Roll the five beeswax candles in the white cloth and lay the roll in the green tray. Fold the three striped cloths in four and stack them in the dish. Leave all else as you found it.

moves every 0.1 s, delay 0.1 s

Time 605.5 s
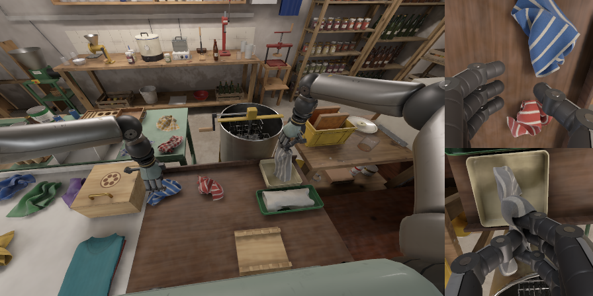C547 R578628378500600500401500488000t500495643i523502645m500512648r477500644e607536313 L431646337500600499488501599032t500526645i523476647m500476646r477476647e382546290

R486491497
R487492498
R489493498e490494505
R491494498e490491504
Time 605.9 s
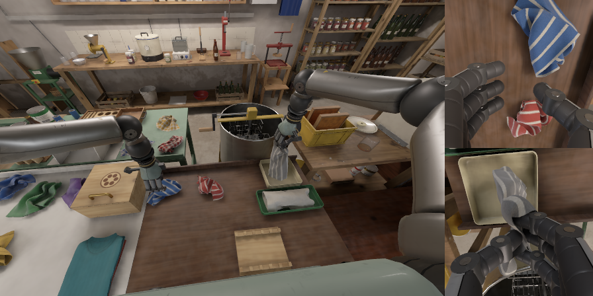C547 R572625378500600500401500488000t500495643i523502645m500512648r477500644e604534314 L431646337500600499488501599032t500526645i523476647m500476646r477476647e382546290

R494495498e492493503
hold
hold
R500499498
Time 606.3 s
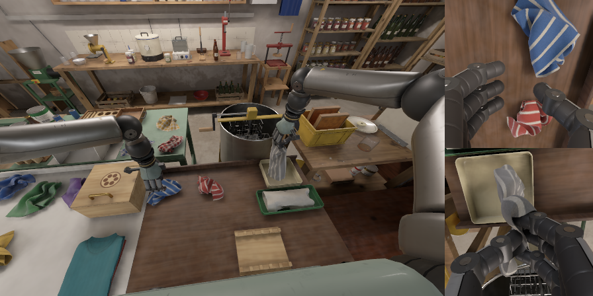C547 R571624378500600500401500488000t500495643i523502645m500512648r477500644e603532314 L431646337500600499488501599032t500526645i523476647m500476646r477476647e382546290

hold
hold
hold
hold
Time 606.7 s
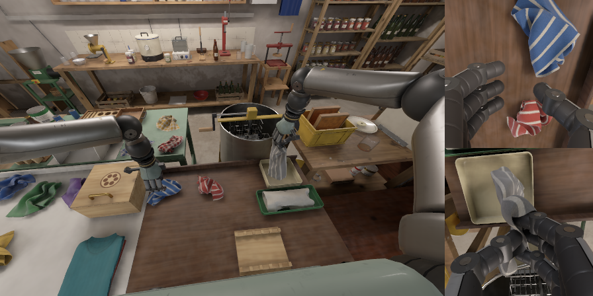C547 R570624378500600500401500488000t500495643i523502645m500512648r477500644e603532314 L431646337500600499488501599032t500526645i523476647m500476646r477476647e382546290

hold
hold
R500500499
hold
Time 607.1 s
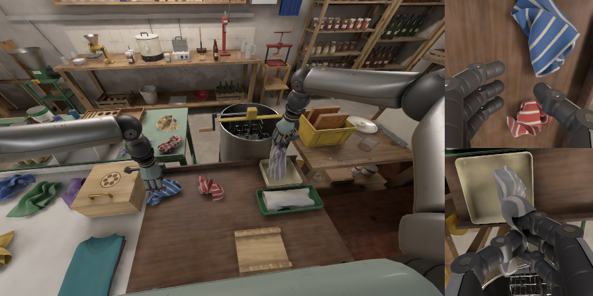C547 R570624378500600500401500488000t500495643i523502645m500512648r477500644e603532314 L431646337500600499488501599032t500526645i523476647m500476646r477476647e382546290

hold
R500499499
hold
hold
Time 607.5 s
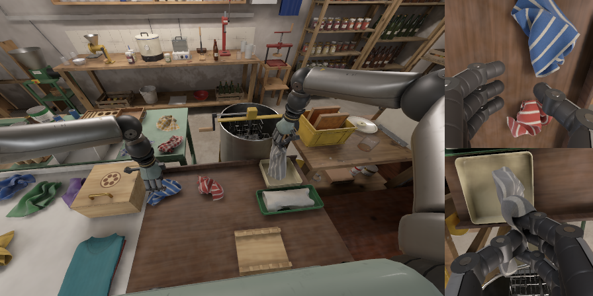C547 R570624378500600500401500488000t500495643i523502645m500512648r477500644e603532314 L431646337500600499488501599032t500526645i523476647m500476646r477476647e382546290

hold
R498497499
R495495498
R492493498500501500500
R489491498500502500500
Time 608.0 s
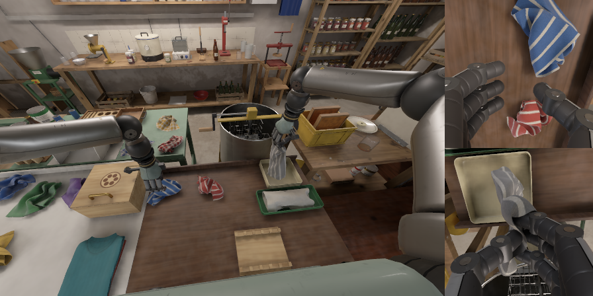C547 R569623378500600500401500489000t500495643i523502645m500512648r477500644e602531314 L431646337500600499488501599032t500526645i523476647m500476646r477476647e382546290

R486490498500502500500
R484490497500502500500e488491504
R483491497e486488504
R482493497500502500500e486492505
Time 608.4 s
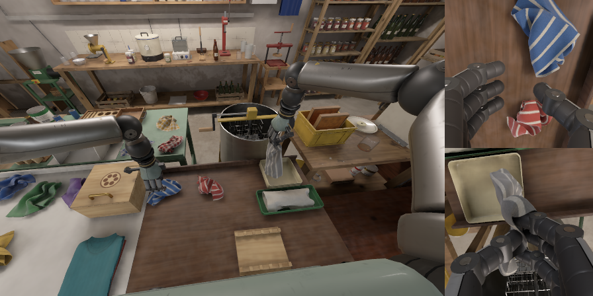C547 R562619377500600500400500491000t500495643i523502645m500512648r477500644e599528315 L431646337500600499488501599032t500526645i523476647m500476646r477476647e382546290

R482496497500502500500
R481498497500502500500
R482500497500502500500
R482501497
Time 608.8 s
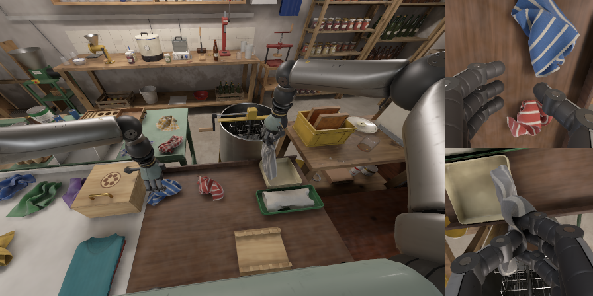C547 R554619376500600500400500495000t500495643i523502645m500512648r477500644e595527317 L431646337500600499488501599032t500526645i523476647m500476646r477476647e382547290

R482503496501501500500
R485507496501502500500
R493512498
R501515499
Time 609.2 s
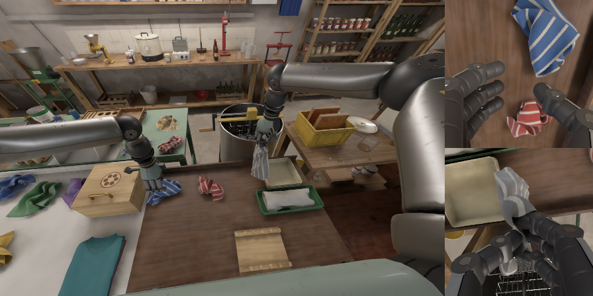C547 R548622376500600500400500497000t500495643i523502645m500512648r477500644e592529319 L431646337500600499488501599032t500526645i523476647m500476646r477476647e383547290

R508516500
R511515500
R514512499
R516509499500499500500
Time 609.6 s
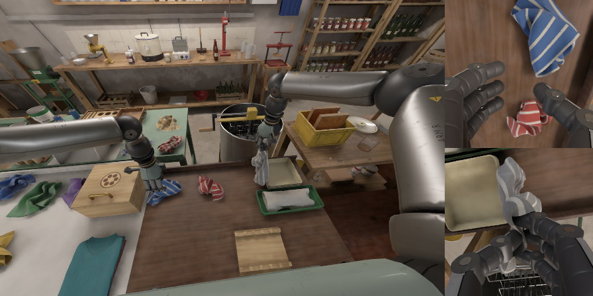C547 R552629376500600500400500497000t500495643i523502645m500512648r477500644e594533319 L431646337500600499488501599032t500526645i523476647m500476646r477476647e382547289

R517506500
R518504501500499500500
R519502501500499500500
R519502500500499500500
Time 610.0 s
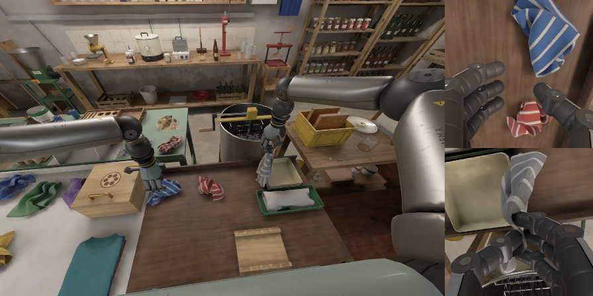C547 R560631377500600500400500495000t500495643i523502645m500512648r477500644e598534318 L431646337500600499488501599032t500526645i523476647m500476646r477476647e382547290

R519502500500499500500
R519502501500499500500
R518502501500499500500
R518503500500499500500
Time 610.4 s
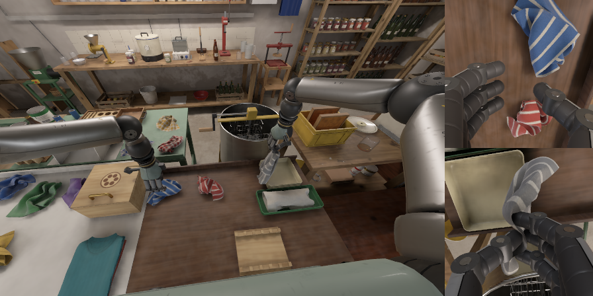C547 R568633378500600500400500493000t500495643i523502645m500512648r477500644e601535316 L431646337500600499488501599032t500526645i523476647m500476646r477476647e382547290

R518504500
R517505501500498500500
R517508500
R515510500
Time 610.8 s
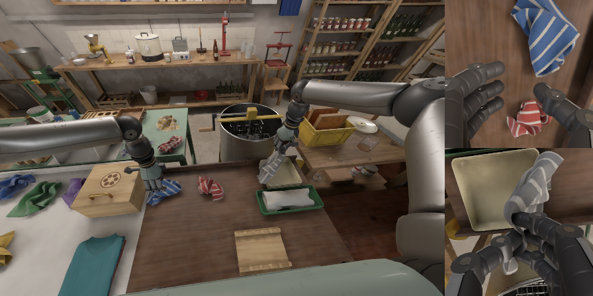C547 R576636379499600500400499491000t500495643i523502645m500512648r477500644e604537315 L431646337500600499488501599032t500526645i523476647m500476646r477476647e382547290

R514511500501499499500
R513511500
R513511500500499500500
R514512500
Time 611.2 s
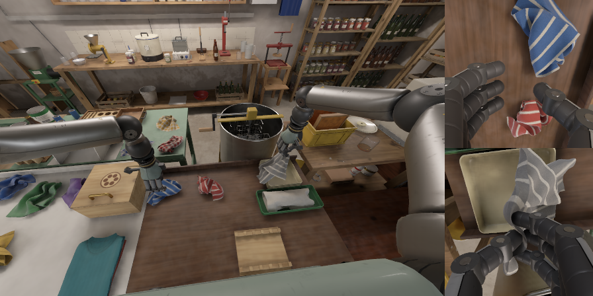C547 R582641380500600500401500490000t500495643i523502645m500512648r477500644e606540314 L431646337500600499488501599032t500526645i523476647m500476646r477476647e382547290

R514512500500499500500
R513512500
R513512500e499514502
R512512500501499500500e500516501
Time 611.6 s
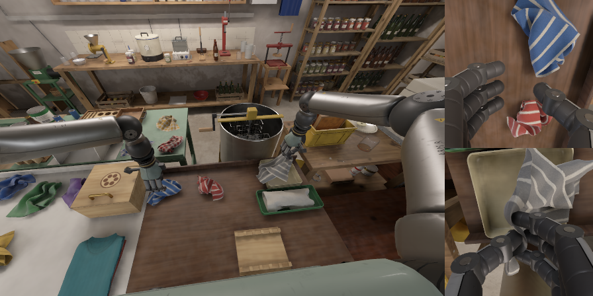C547 R588647380500600500401500489000t500495643i523502645m500512648r477500644e606544314 L431646337500600499488501599032t500526645i523476647m500476646r477476647e382547290

R513514499e498514501
R512513499e497512503
R512514500e496512503 Le502502501
R511514500
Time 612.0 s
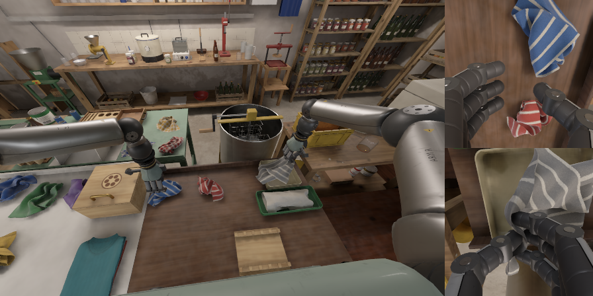C547 R593656381500600500401500488000t500495643i523502645m500512648r477500644e607551314 L431648337500600500488500599032t500526645i523476647m500476646r477476647e382548290

R511514499
R510511500
R510512499
R509509500
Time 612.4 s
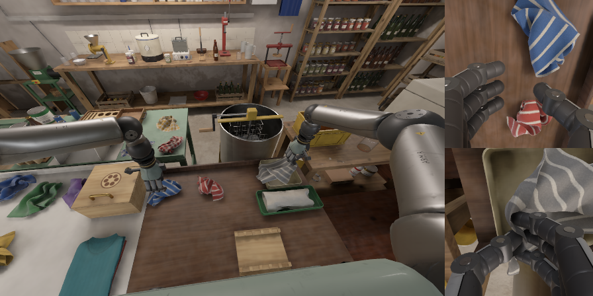C547 R598661382500600500401500488000t500495643i523502645m500512648r477500644e607554314 L431647337500600499488501599032t500526645i523476647m500476646r477476647e382547290

R506507499
R504505499
hold
hold
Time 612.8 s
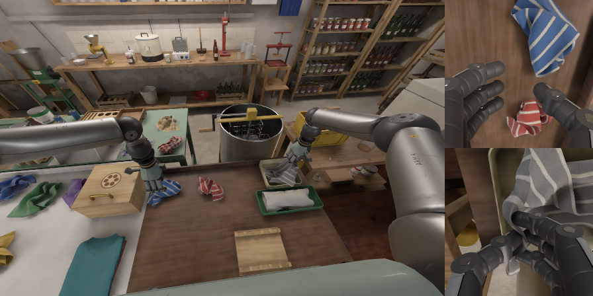C547 R600664382500600500401500488000t500495643i523502645m500512648r477500644e606556315 L431647337500600499488501599032t500526645i523476647m500476646r477476647e382547290

hold
hold
hold
hold
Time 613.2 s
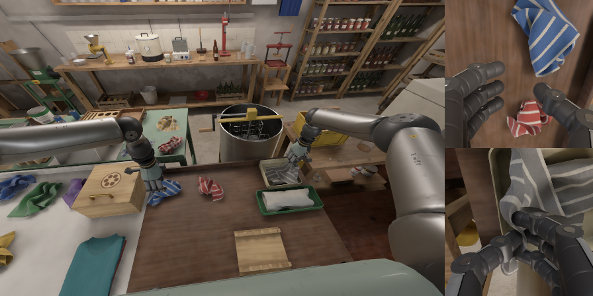C547 R600664382500600500401500488000t500495643i523502645m500512648r477500644e606556315 L431647337500600499488501599032t500526645i523476647m500476646r477476647e382547290

hold
R498495499
R497491498
R495485498
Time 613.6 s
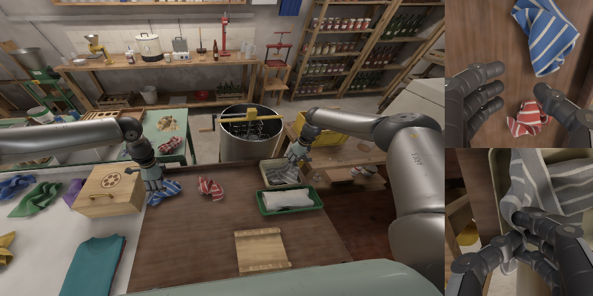C547 R600662382500600500401500488000t500495643i523502645m500512648r477500644e607555314 L431647337500600499488501599032t500526645i523476647m500476646r477476647e382547290

R494481498
R492477498499500500500
R492475498
R491473498
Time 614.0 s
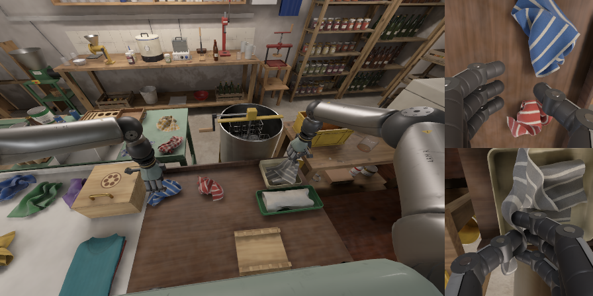C547 R597653382500600500401500488000t500495643i523502645m500512648r477500644e608550314 L431647337500600499488501599032t500526645i523476647m500476646r477476647e382547290

R492474497
R491474497
R491474498
R491473498
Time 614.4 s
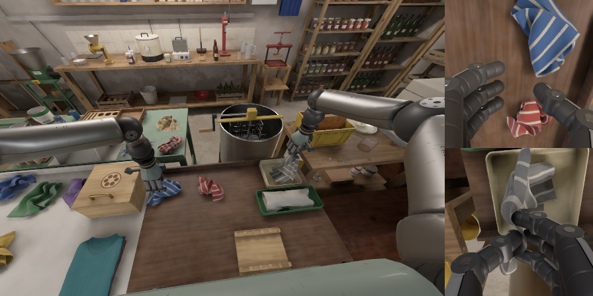C547 R593641381500600500401500488000t500495643i523502645m500512648r477500644e609544313 L431647337500600499488501599032t500526645i523476647m500476646r477476647e382547290

R491473498500499499500
R492473497
R492473497500499500500e495485501
R493474497499498500500
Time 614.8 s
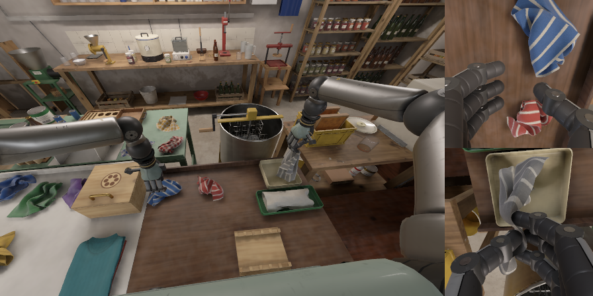C547 R590630380501600500401501487000t500495643i523502645m500512648r477500644e609538311 L431647337500600499488501599032t500526645i523476647m500476646r477476647e382547290

R492474497
R492474497500498500500e494484500
R492473497e494482499
R492473497500498500500e492483500
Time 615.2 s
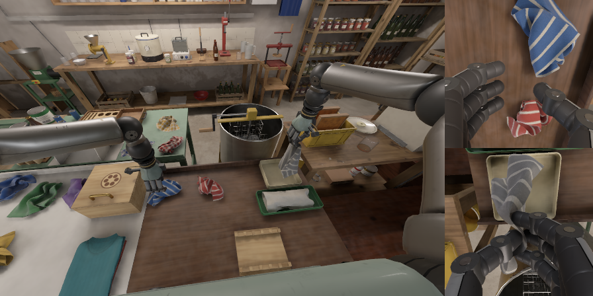C547 R587619379501600500401501484000t500495643i523502645m500512648r477500644e608531310 L431647337500600499488501599032t500526645i523476647m500476646r477476647e382547290

R492473497e491482500
R493474497500498500500e490481500
R493474497e490483500
R493477497499499500500e489485500
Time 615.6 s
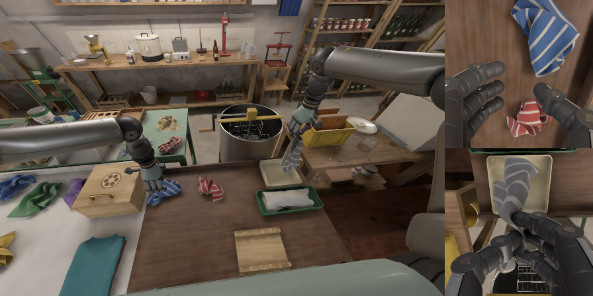C547 R584607379501600500402501481000t500495643i523502645m500512648r477500644e606522309 L431647337500600499488501599032t500526645i523476647m500476646r477476647e382547290

R494479497499499500500e489484499
R496484498500499500500e492489500
R497489498500499500500e494495501
hold
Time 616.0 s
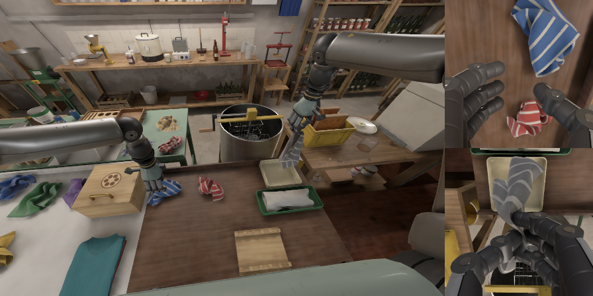C547 R582601378501600500402500479000t500495643i523502645m500512648r477500644e604517308 L431647337500600499488501599032t500526645i523476647m500476646r477476647e382548290

R500498499
hold
hold
hold
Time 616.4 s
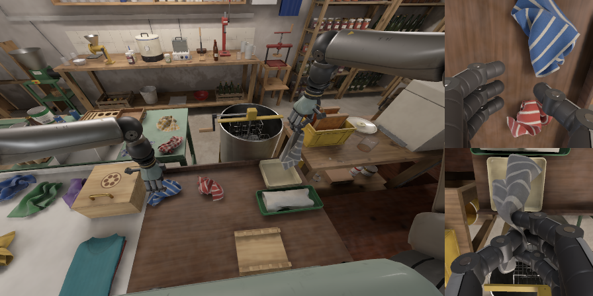C547 R582600378501600499402500479000t500495643i523502645m500512648r477500644e603517308 L431647337500600499488501599032t500526645i523476647m500476646r477476647e382547290

hold
hold
hold
hold
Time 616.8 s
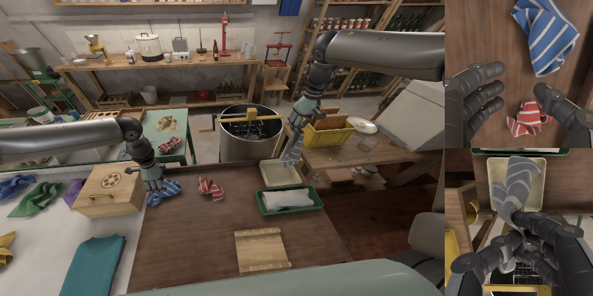C547 R582600378501600499402500479000t500495643i523502645m500512648r477500644e603517308 L431647337500600499488501599032t500526645i523476647m500476646r477476647e382547290

R496499497500498500500 L500499498500500499500t500502500i500498500m500498500r500498500
R492499495500497500500 L500499496500500497500t500505500i500495500m500495500r500494500
R488498493501495500500 L499498494501500495500t500506500i500493500m500494500r500493500
R484498491501494500500 L499498493501500493500i500495500r500495500
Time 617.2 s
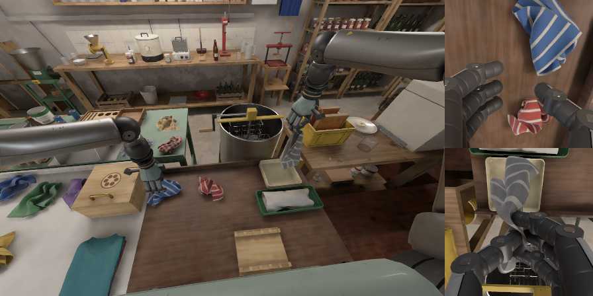C547 R579600377501600500403501475000t500495643i523502645m500512648r477500644e604517308 L431647336504600500488501599039t500529645i523473647m500472647r477472647e380548287

R481497490500492500500 L500497491501500492500
R479498489500491500500 L500497491501500491500t500502500
R478498489500491501500 L499498491501500491500
R478498489500491501500 L500498491501500490500
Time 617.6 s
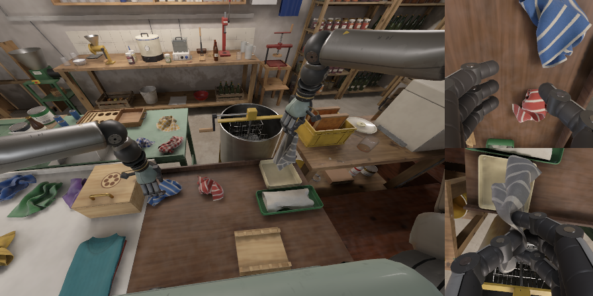C547 R570600373500600500407500462000t500495643i523502645m500512648r477500644e604516307 L431646332517599501488501599044t500532645i523470647m500470647r477470647e373550279

R479499490500491500500 L501497491501500490500
R479499490500491500500e491495503 L500497491501500491500
R479498489500491501500 L500498491501499491500
R479497489500491501500 L500498491502499491500
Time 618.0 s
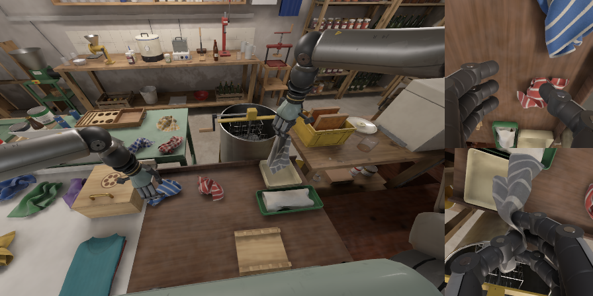C547 R561599369500600500413500450000t500495643i523502645m500512648r477500644e602514308 L432645329531595503488500599045t500532645i523470647m500470647r477470647e368552270

R478498489500490500500 L501498490501500491500
R479498489500490500500 L501498491501500491500
R479498490500491500500 L502498492501500491500
R479499490500492500500 L502498491501500491500
